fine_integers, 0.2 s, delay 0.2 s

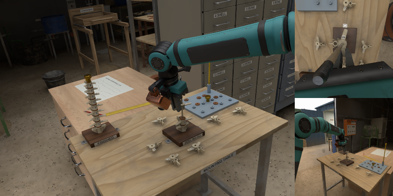R 845 45 141, -2 -24 -97, -100 6 1, 11. Camera 339 740 605, 62 -66 -43, -76 -65 -10
84538,4504,14132,20275,-21493,2379,1052

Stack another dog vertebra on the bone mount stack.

84520,4476,10107,20371,-21620,2358,0
